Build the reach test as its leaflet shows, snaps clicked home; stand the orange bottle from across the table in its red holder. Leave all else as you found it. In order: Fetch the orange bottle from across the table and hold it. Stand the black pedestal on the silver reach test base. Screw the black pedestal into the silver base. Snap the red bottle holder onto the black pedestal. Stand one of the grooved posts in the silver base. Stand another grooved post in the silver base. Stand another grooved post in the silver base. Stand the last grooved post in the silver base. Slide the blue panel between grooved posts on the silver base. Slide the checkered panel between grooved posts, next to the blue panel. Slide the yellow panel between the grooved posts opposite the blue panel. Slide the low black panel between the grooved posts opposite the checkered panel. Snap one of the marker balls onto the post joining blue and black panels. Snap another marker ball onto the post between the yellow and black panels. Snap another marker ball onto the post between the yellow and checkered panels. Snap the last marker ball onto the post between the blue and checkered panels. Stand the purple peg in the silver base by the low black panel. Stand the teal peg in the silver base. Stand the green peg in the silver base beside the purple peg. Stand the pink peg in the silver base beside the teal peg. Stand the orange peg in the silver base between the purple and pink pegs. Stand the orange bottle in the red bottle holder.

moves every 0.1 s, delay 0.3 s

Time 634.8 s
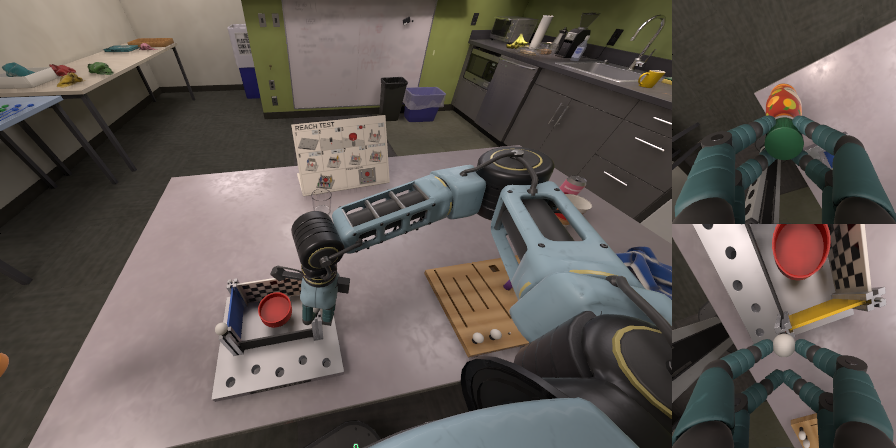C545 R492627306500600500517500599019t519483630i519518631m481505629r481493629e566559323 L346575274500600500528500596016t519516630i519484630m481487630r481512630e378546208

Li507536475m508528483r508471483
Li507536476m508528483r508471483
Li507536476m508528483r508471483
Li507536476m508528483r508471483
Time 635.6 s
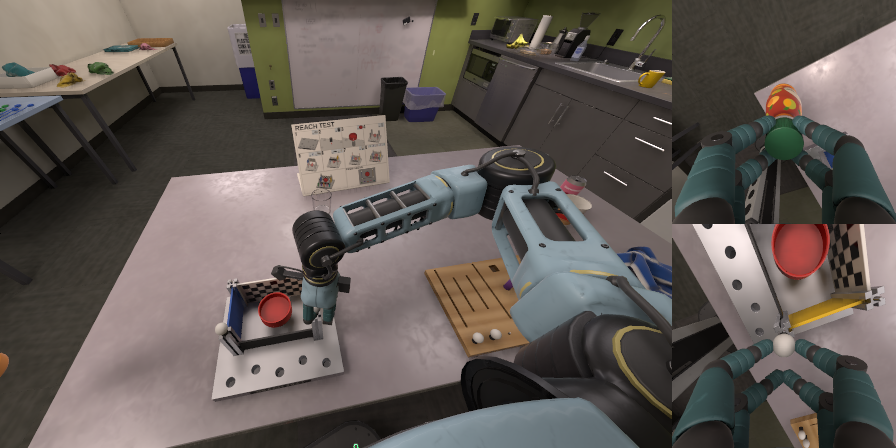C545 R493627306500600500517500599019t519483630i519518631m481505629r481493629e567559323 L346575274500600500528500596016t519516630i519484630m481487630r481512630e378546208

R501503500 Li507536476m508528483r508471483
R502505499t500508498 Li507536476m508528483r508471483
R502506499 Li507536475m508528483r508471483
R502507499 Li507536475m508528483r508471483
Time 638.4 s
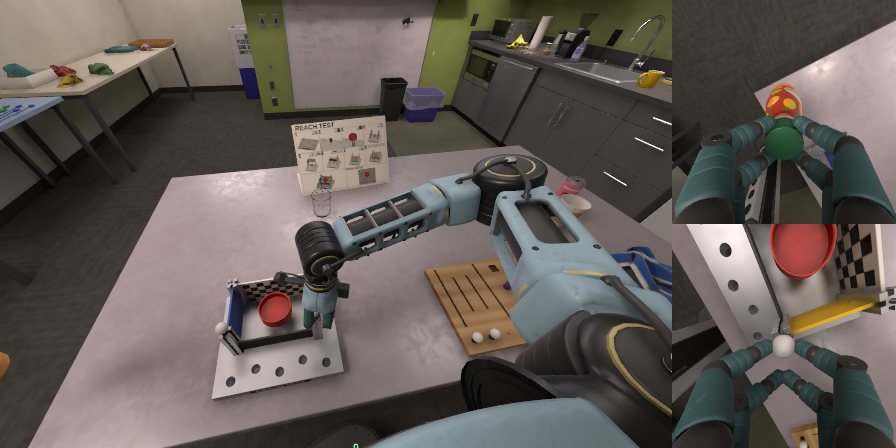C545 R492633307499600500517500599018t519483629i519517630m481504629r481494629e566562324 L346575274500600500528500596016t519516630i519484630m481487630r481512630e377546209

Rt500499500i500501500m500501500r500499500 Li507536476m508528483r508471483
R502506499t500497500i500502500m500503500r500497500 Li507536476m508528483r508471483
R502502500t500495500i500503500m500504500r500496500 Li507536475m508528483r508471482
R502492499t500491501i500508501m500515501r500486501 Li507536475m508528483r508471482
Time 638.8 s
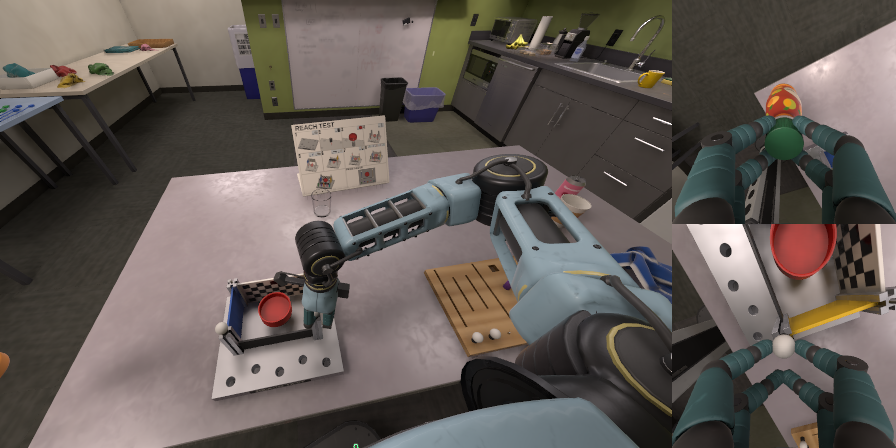C545 R492633307499600500517500599019t519483629i519518630m481505629r481494629e566563324 L346575274500600500528500596016t519516630i519484630m481487630r481512630e377546209

R503483499t500494501i500506501m500516501r500485501 Li507536476m508528483r508471483
R510476503t500499501i500503501m500513501r500488501 Li507536476m508528483r508471483
R520473510t500501501m500507501 Li507536476m508528483r508471483
R536477518r500497500e540487488 Li507536475m508528483r508471483
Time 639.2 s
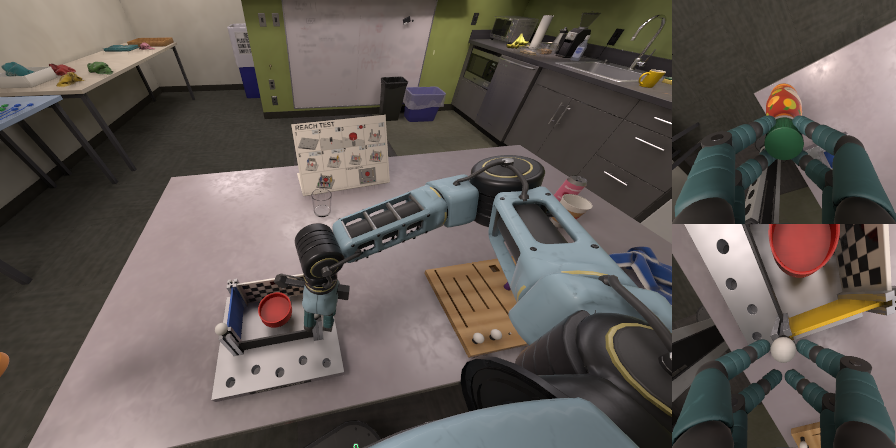C545 R493634306500600499517501599032t519475630i519523630m481514630r481485630e566562323 L346575274500600500528500596016t519516630i519484630m481487630r481512630e378546208

R551485526m500502500e554491480 Li507536475m508528483r508471483
R562494528m500502500e562496472 Li507536476m508528483r508471483
R568500527e564501465 Li507536476m508528483r508471483
R571505524e562503458 Li507536476m508528483r508471483
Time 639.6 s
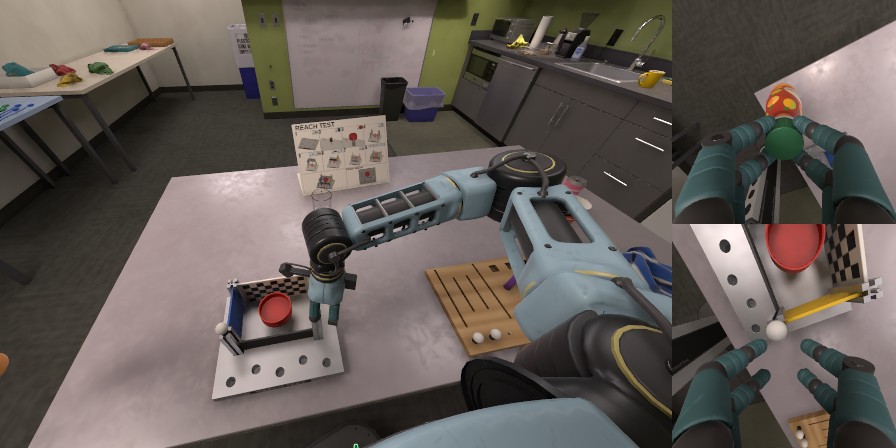C545 R497627309500600500517500599034t519475631i519525631m481523631r481476631e572559322 L346575274500600500528500596016t519516630i519484630m481487630r481512630e378546209

R572508521 Li507536476m508528483r508471483
R574510518 Li507536475m508528483r508471483
R575511514 Li507536475m508528483r508471482
R576512510 Li507536476m508528483r508471483
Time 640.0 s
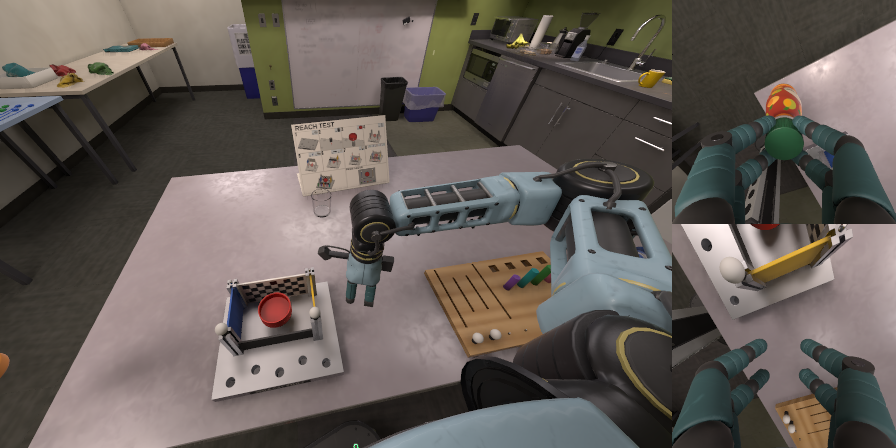C545 R518626318499600499517501599034t519475631i519525631m481525631r481476631e596559308 L346575274500600500528500596016t519516630i519484630m481487630r481512630e377546208

R576512506 Li507536476m508528483r508471483
R576512501 Li507536476m508528483r508471483
R576512496e526502433 Li507536476m508528483r508471483
R576513492e520502434 Li507536475m508528483r508471483
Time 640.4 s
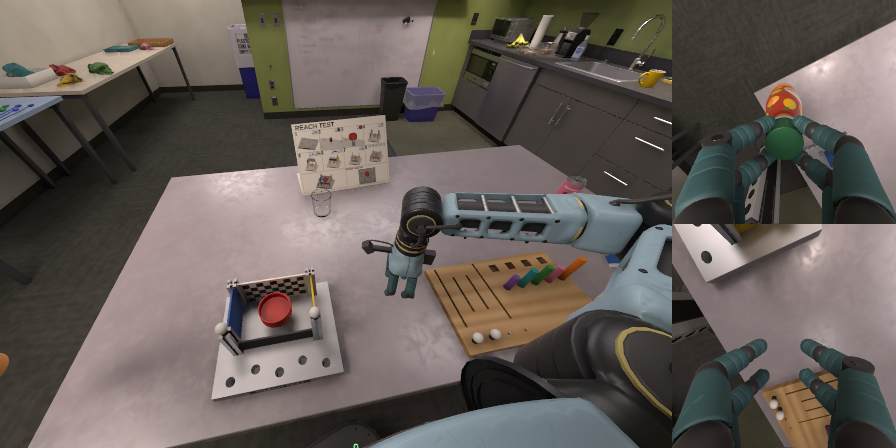C545 R538629323499600499517501599034t519475631i519525631m481525631r481476631e608560294 L346575274500600500528500596016t519516630i519484630m481487630r481512630e377546209

R575513488e515501434 Li507536475m508528483r508471483
R574514483e509498437 Li507536476m508528483r508471483
R573514479e504496440 Li507536476m508528483r508471483
R572516476e500495444 Li507536476m508528483r508471483
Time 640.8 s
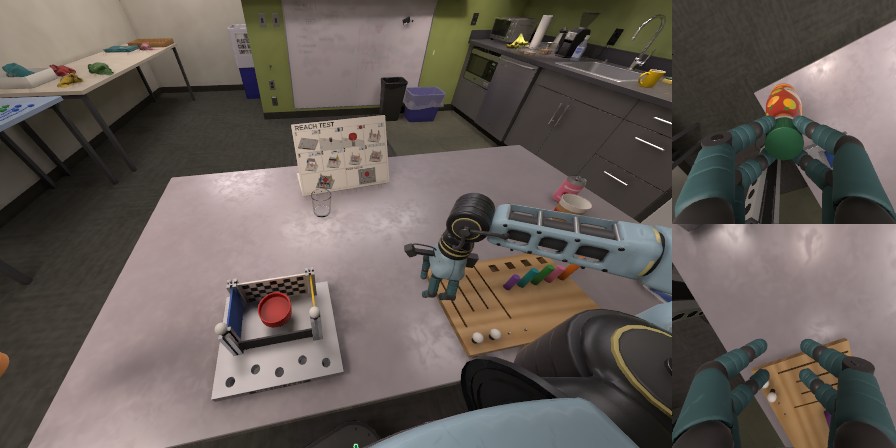C545 R563633323499600500517500599034t519475631i519525631m481525631r481476631e618561269 L346575274500600500528500596016t519516630i519484630m481487630r481512630e377546209

R569518473e497493448 Li507536475m508528483r508471482
R566522471e496494454 Li507536475m508528483r508471482
R561525470 Li507536476m508528483r508471483
R550530473e496489478 Li507536476m508528483r508471483
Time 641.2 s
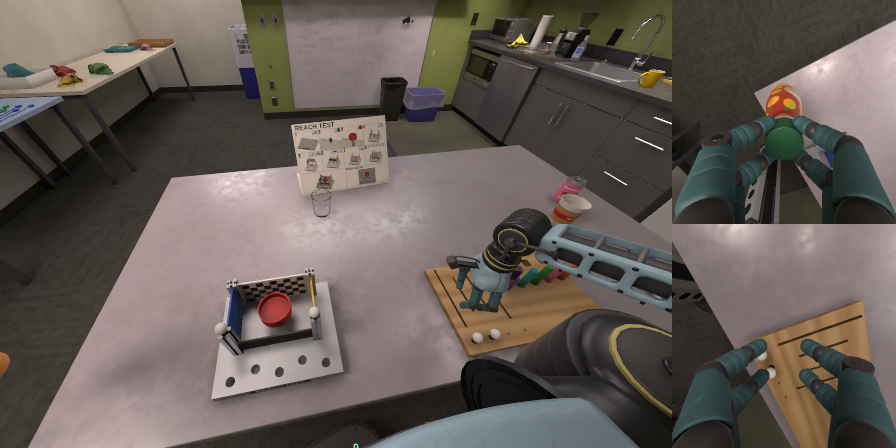C545 R582637318499600500517500599034t519475631i519525631m481525631r481476631e620560254 L346575274500600500528500596016t519516630i519484630m481487630r481512630e377546209

R538533479e499487494 Li507536476m508528483r508471483
R523531486e501491505 Li507536476m508528483r508471483
R513526492e502497507 Li507536475m508528483r508471483
R506518496 Li507536475m508528483r508471482
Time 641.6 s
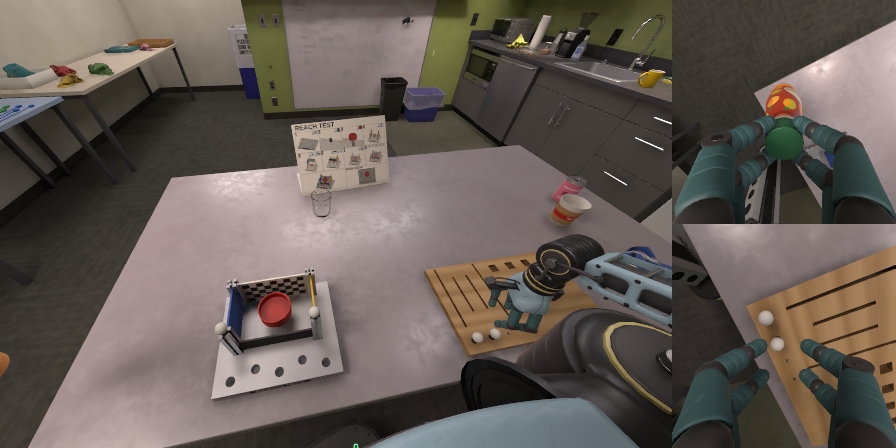C545 R601644310499600500517501599034t519475631i519525631m481525631r481476631e618558242 L346575274500600500528500596016t519516630i519484630m481487630r481512630e377546209

R503511498 Li507536476m508528483r508471483
Li507536476m508528483r508471483
Li507536476m508528483r508471483
R500501499 Li507536475m508528483r508471483
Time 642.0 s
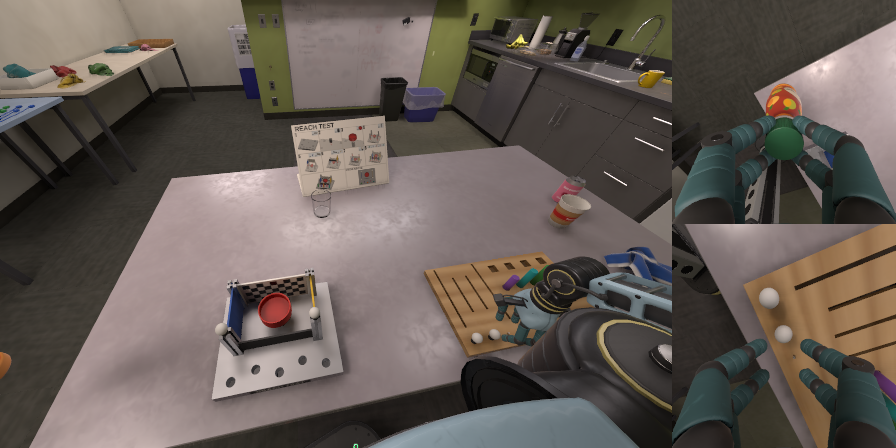C545 R607654306500600499517501599034t519475631i519525631m481525631r481476631e618557243 L346576274500600500528500596016t519516630i519484630m481487630r481512630e377546209

Li507536475m508528483r508471482
Li507536476m508528483r508471483
Li507536476m508528483r508471483
Li507536476m508528483r508471483
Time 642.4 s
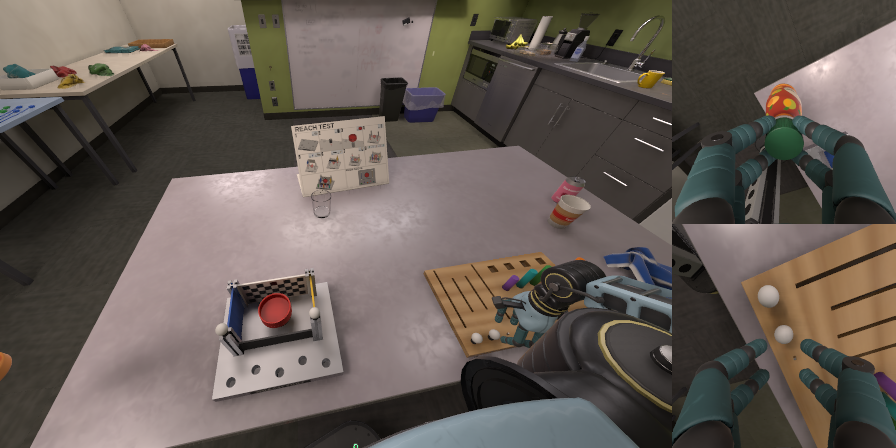C545 R607655306500600500517500599034t519475631i519525631m481525631r481476631e618558244 L346576274500600500528500596016t519516630i519484630m481487630r481512630e377546209

Li507536475m508528483r508471483
Li507536475m508528483r508471482
R500500499 Li507536476m508528483r508471483
Li507536476m508528483r508471483
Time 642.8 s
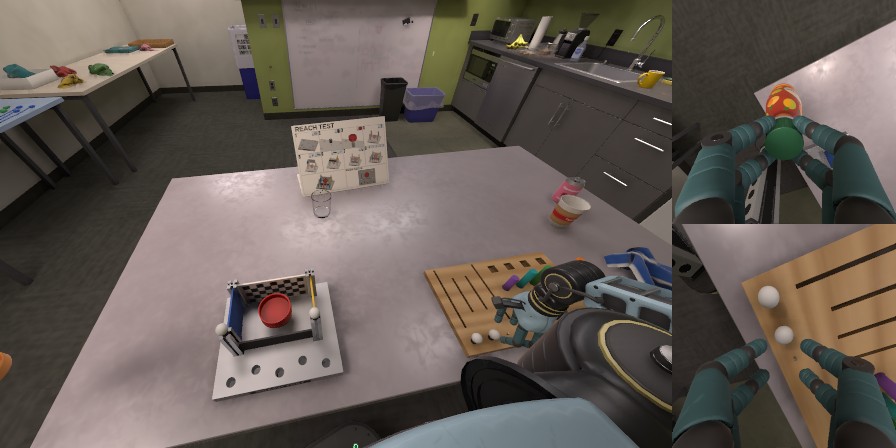C545 R607655306500600500517500599034t519475631i519525631m481525631r481476631e618558244 L346576274500600500528500596016t519516630i519484630m481487630r481512630e377546209

Li507536476m508528483r508471483
Li507536475m508528483r508471483
Li507536475m508528483r508471483
Li507536476m508528483r508471483
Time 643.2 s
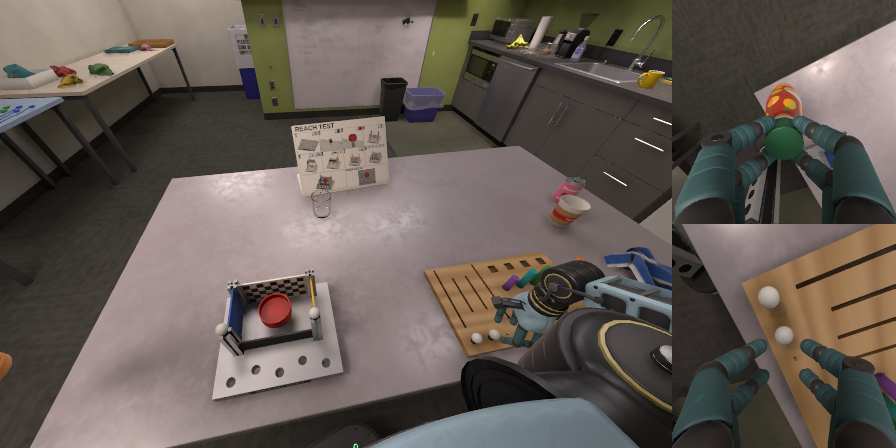C545 R607655306500600500517500599034t519475631i519525631m481525631r481476631e618558244 L346576274500600500528500596016t519516630i519484630m481487630r481512630e377546209

Li507536476m508528483r508471483
R501504500 Li507536476m508528483r508471483
R501514500 Li507536475m508528483r508471482
R501521500501499500500 Li507536475m508528483r508471482
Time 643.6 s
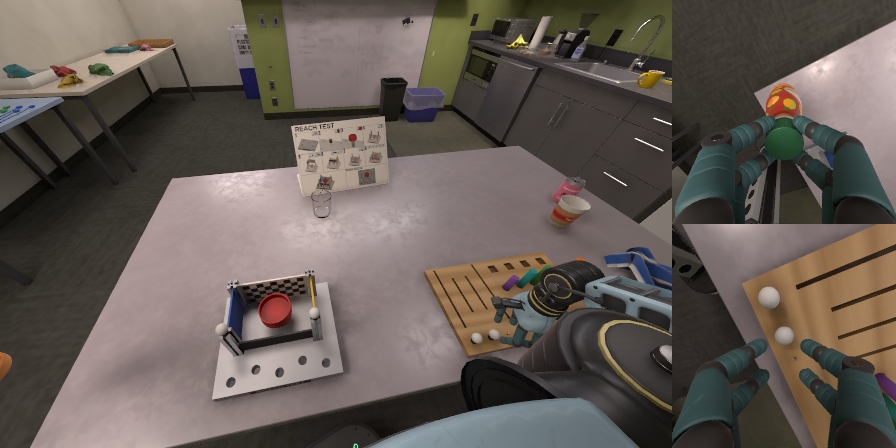C545 R606655306500600500517500599034t519475631i519525631m481525631r481476631e618558244 L346576274500600500528500596016t519516630i519484630m481487630r481512630e377546209

R501523500 Li507536476m508528483r508471483
R501518500 Li507536476m508528483r508471483
R501511499 Li507536476m508528483r508471483
Li507536475m508528483r508471483
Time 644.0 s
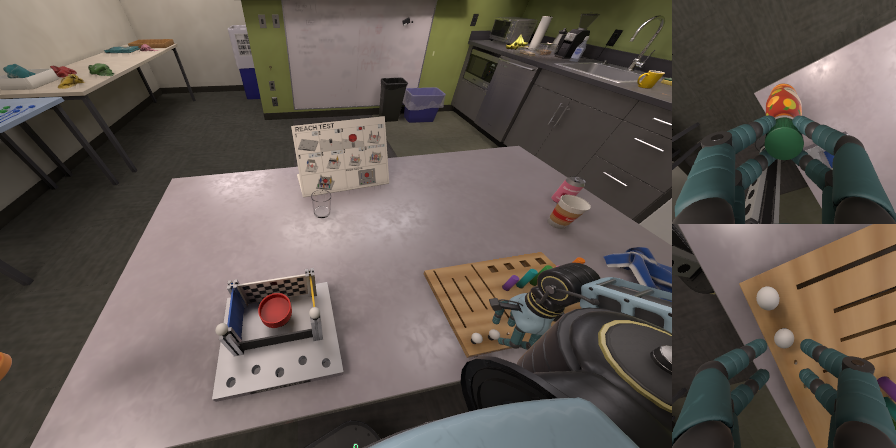C545 R607659306500600500516500599034t519475631i519525631m481525631r481476631e619559247 L346576274500600500528500596016t519516630i519484630m481487630r481512630e377546209

Li507536475m508528483r508471483
Li507536476m508528483r508471483
Li507536476m508528483r508471483
Li507536476m508528483r508471483
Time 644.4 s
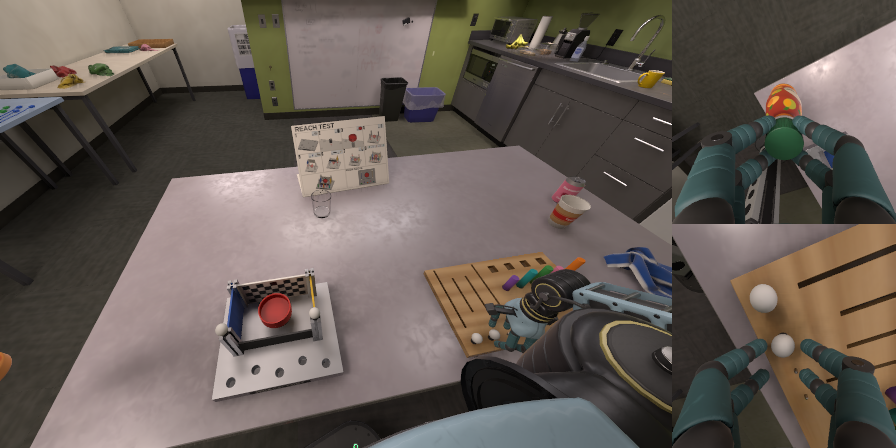C545 R606663307500600500516500599034t519475631i519525631m481525631r481476631e619559249 L346576274500600500528500596016t519516630i519484630m481487630r481512630e377546209

Rt499506500i500495500m500495500r500504500 Li507536476m508528483r508471483
Li507536475m508528483r508471482
Rt500506500i500495500r500504500 Li507536475m508528483r508471482
Rt500506500i500495500m500495500r500504500 Li507536476m508528483r508471483
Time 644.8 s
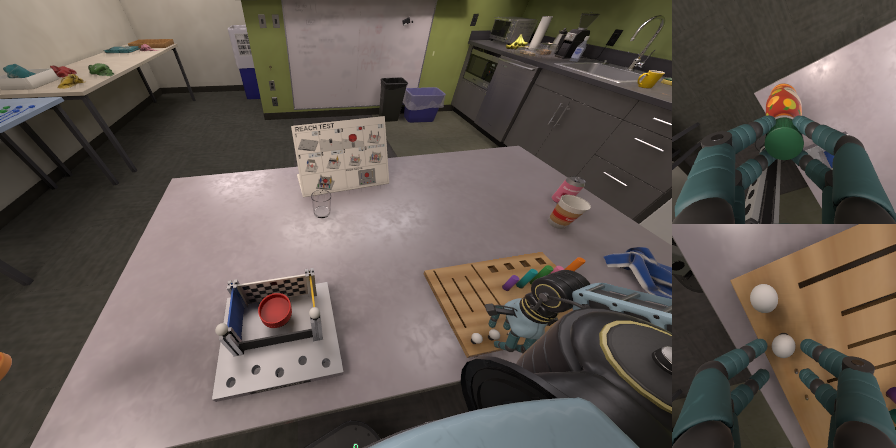C545 R606663307500600500516500599034t519475631i519525631m481525631r481476631e619559249 L346576274500600500528500596016t519516630i519484630m481487630r481512630e377546209

Rt500503500i500495500r500504500 Li507536476m508528483r508471483
Rt500500499i500500499m500495500r500504500 Li507536476m508528483r508471483
Rt500500499i500500499m500495500r500504500 Li507536475m508528483r508471483
Rm500495500r500504500 Li507536475m508528483r508471483
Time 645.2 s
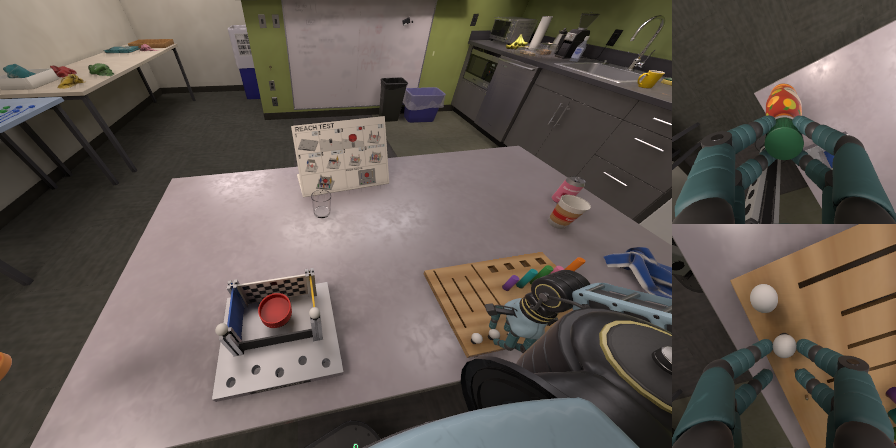C545 R606663307500600500516500599022t519482632i519520631m481520631r481480631e619559249 L346576274500600500528500596016t519516630i519484630m481487630r481512630e377546209

Rm500495500r500504500 Li507536476m508528483r508471483
Rm500495500r500504500 Li507536476m508528483r508471483
Rm500497500r500504500 Li507536476m508528483r508471483
Rt500501500i500498500r500501500 Li507536476m508528483r508471483
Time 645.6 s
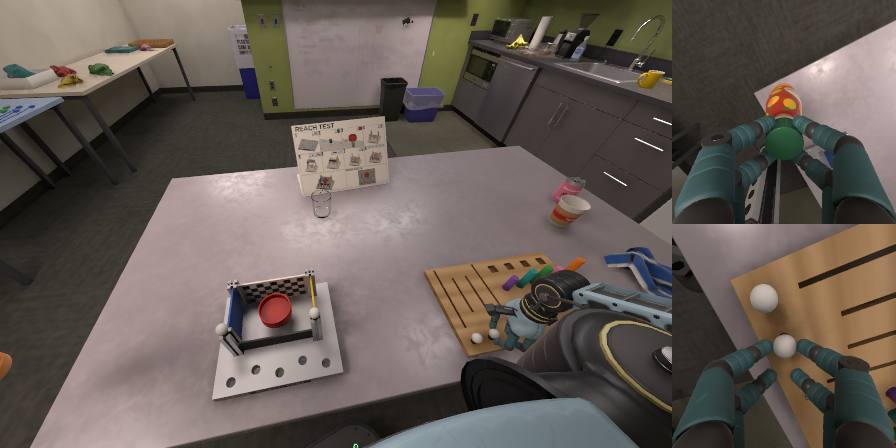C545 R606663307500600500516500599023t518481631i519521631m481513631r481485631e619559249 L346576274500600500528500596016t519516630i519484630m481487630r481512630e377546209

Rt500505498i500492498m500494497r500505498 Li507536475m508528483r508471482
Rt500509497i500486495m500488494r500511495 Li507536475m508528483r508471482
R501496499t500511496i500484494m500487493r500513494 Li507536476m508528483r508471483
R500488499500501500500m500490495 Li507536476m508528483r508471483
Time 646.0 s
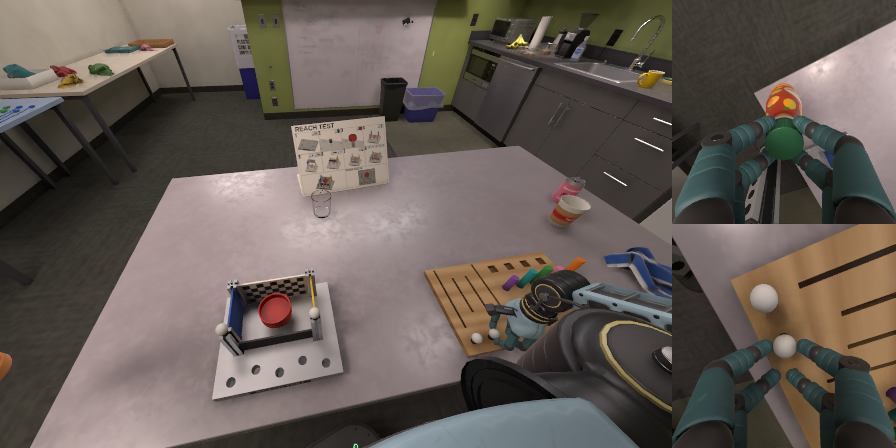C545 R606663307500600500516500599023t518481631i519521631m481510631r481489631e619559249 L346576274500600500528500596016t519516630i519484630m481487630r481512630e377546209

R497478500500502500500i500484495 Li507536476m508528483r508471483
R490467502500504500500 Li507536475m508528483r508471483
R480460504500508500500 Li507536475m508528483r508471483
R466457507500512500500e499493493 Li507536476m508528483r508471483
